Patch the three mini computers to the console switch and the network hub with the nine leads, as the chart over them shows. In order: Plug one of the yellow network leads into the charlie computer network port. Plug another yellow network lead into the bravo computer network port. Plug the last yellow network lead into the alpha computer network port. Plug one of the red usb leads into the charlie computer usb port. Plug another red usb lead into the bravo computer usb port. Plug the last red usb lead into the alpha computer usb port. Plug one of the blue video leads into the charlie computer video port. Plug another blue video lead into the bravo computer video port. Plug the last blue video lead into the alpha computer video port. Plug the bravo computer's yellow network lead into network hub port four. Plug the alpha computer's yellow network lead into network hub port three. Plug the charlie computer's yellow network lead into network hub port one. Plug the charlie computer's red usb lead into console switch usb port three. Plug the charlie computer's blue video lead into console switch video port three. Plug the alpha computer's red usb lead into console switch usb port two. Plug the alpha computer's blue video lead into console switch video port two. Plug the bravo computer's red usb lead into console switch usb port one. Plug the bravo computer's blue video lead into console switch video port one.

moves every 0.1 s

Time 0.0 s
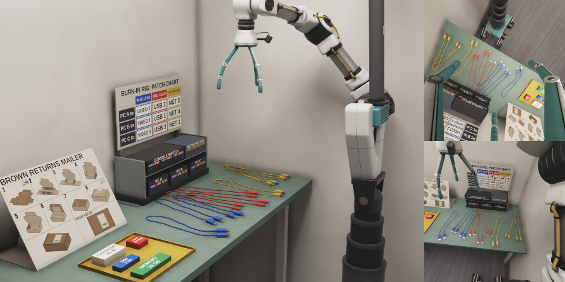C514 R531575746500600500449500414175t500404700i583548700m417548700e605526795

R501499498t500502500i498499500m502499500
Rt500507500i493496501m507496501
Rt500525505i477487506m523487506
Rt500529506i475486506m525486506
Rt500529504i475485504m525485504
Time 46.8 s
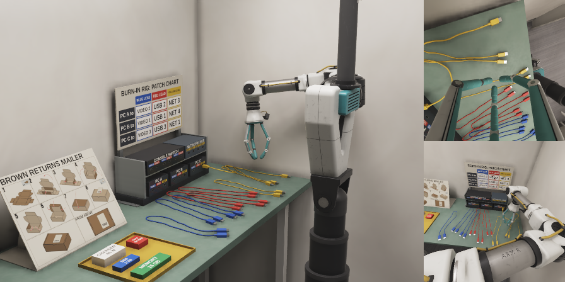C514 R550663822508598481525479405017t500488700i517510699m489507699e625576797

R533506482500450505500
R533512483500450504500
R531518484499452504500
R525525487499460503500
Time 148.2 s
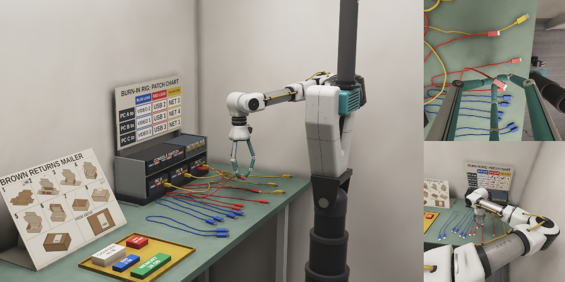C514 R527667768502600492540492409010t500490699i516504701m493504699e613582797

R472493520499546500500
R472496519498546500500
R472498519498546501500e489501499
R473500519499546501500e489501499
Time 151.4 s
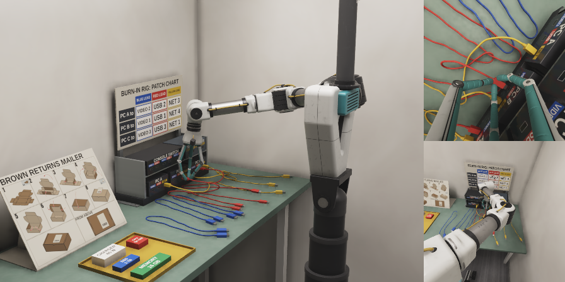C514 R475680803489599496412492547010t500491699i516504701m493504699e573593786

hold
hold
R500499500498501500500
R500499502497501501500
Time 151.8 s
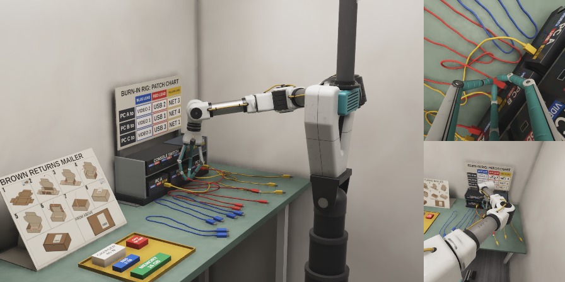C514 R475680804489599495413493548010t500491699i516504701m493504699e573593786

R498499502497501501500
R497498502
R496498501
R496498501
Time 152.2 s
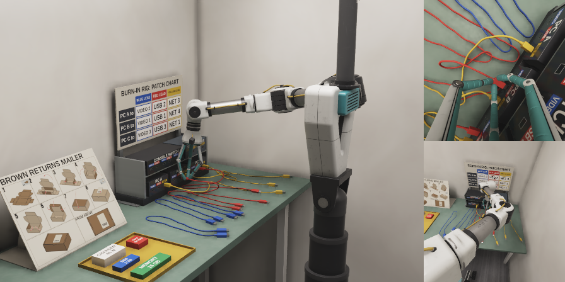C514 R474680805488599493413493549010t500491699i516504701m493504699e572594785

R497498501
R497497500
hold
R499498499
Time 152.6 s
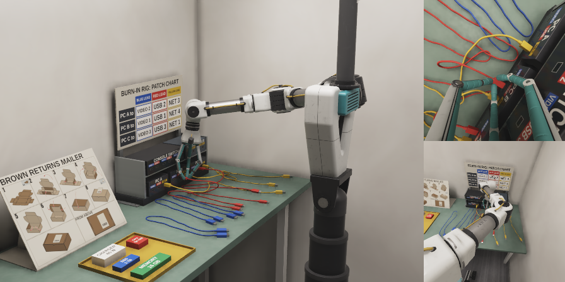C514 R473680805488599493413493549010t500490699i516503701m493503699e570594784

hold
hold
hold
hold
Rt500518495i488504496m502500500
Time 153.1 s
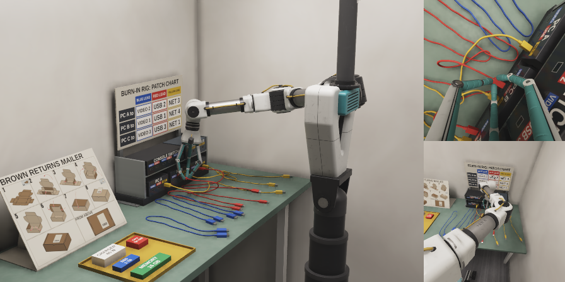C514 R473680805488599493413493549010t500490699i516503701m493503699e570594784

Rt500520494i482507494m503500500
Ri477508493m505500500
Ri472505491m508498499
Ri469501490m511495497
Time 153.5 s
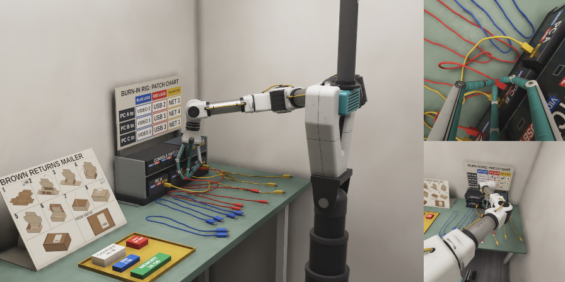C514 R474680804489599492413494548009t500496699i515511701m491506701e570594784

Rm513493495
hold
hold
hold
R496498504503501504500
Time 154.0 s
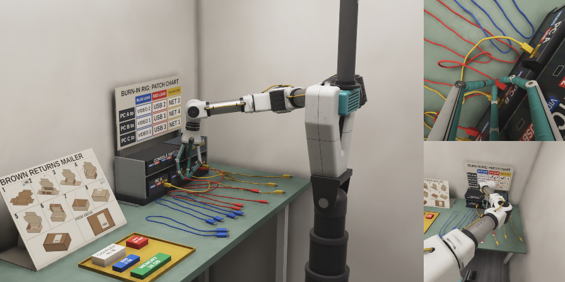C514 R474680804488599492412493548009t500495699i515511701m492505701e570594784

R494498505505501507500
R492497507505501508500
R491497508504501507500
R490497509503501505500m504500498
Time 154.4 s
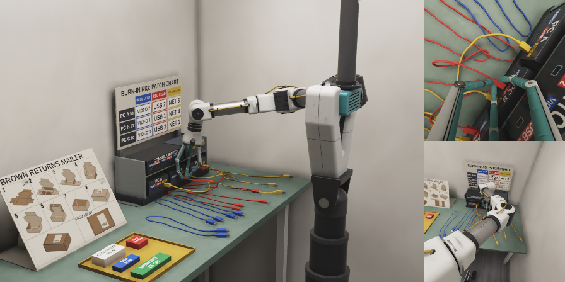C514 R472680805482598497413486547009t500493699i515509701m492503701e574595786

R490497507m506500497
Rm509501496
Rm513501495
R494497505m516501494
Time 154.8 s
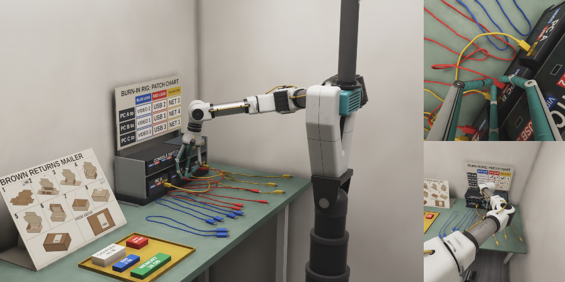C514 R472680805482598497413485547010t500492699i515508701m492503699e574595786

R496498504m518502494
R498498502
R499498501
hold
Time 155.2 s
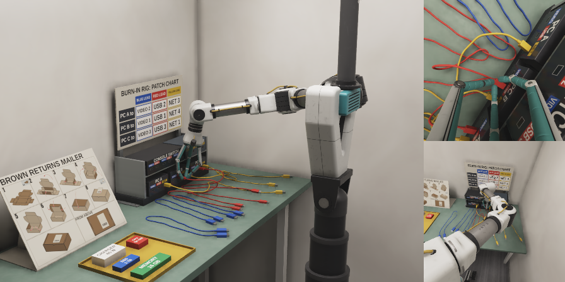C514 R473680805481598497413484547009t500494699i515509701m492505700e575595786

hold
hold
Rt500491501i503502500m495503500
Rt500485501i505503500m491505500
R497498502t500484502i505504500m488507500
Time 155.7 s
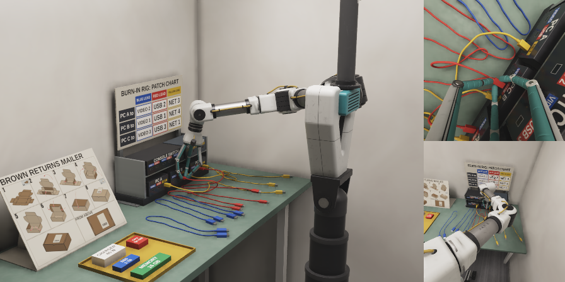C514 R472680806480598498414483547018t500488699i518511701m489508699e576595787

Rt500485501i503503500m494503500
Rt500497501i499500500m499505501
Rt500504500i496499500m504505501
Rt500507500i493497500m508505501
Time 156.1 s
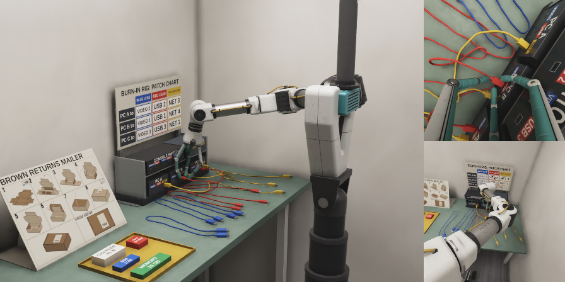C514 R472680806479598499414482548027t500481700i519512701m484509700e576595787

Rt500506500m512503501
Ri493496500m512501501
Ri493495499m507499500
Ri492494498m502498498
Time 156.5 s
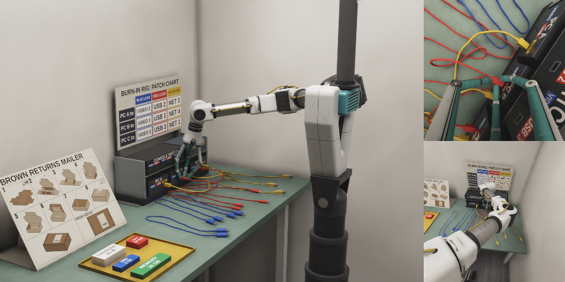C514 R472680806479598498414483548019t500486700i518511702m493509702e576595787

Ri491495495m496497496
Rm489498497
Ri492497495m488499497
Ri493497496m490501498
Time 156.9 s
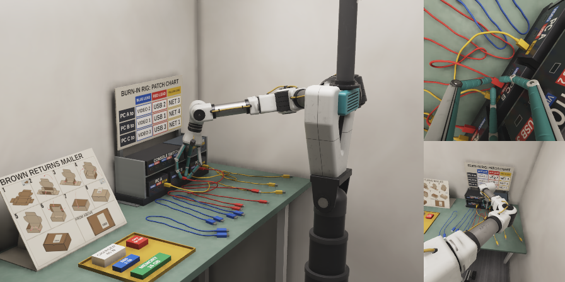C514 R472680806480598498414483548022t500486700i516510699m482506697e576595787

R502499500i494498498m497503501
Ri495498500m505505503
Ri497499503m515504503
Ri497499503m516506502
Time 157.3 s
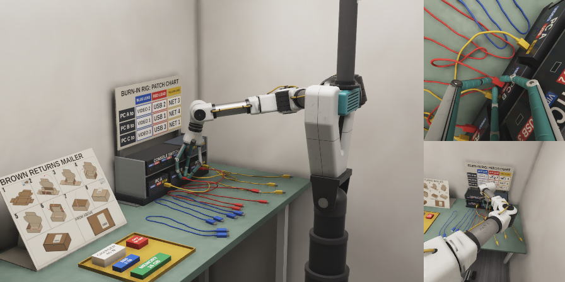C514 R472680806479598498414483548019t500487700i518510702m490510700e576595787

Ri496499503m515504502
Ri495500501m508501501
Ri492500498m502497499
R501497497i492501496m494496497
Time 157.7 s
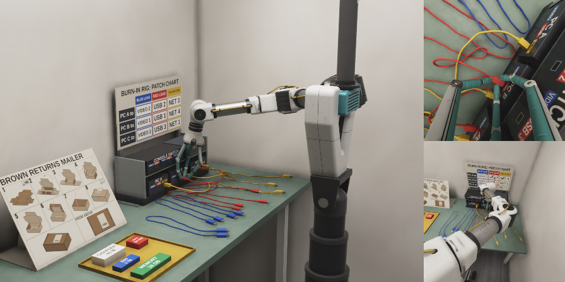C514 R472680806479598498414483548018t500487700i519510703m493510702e576595787

R505492495i495504496m485496498
R513480491500499500500t500501500i497506496m484495497e515489509
R522466486500498500500i497503496m494500499
R529460478500489500500i502498499m504502500
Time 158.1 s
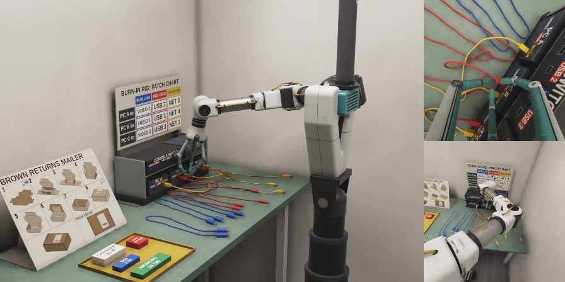C514 R477673804479598498413483547023t500488700i514515698m480506699e581592790

R528466476500481499500t500501500i504496501m508503501
R518481482500483499500i504497501m505501500
Ri503498501
R502498497
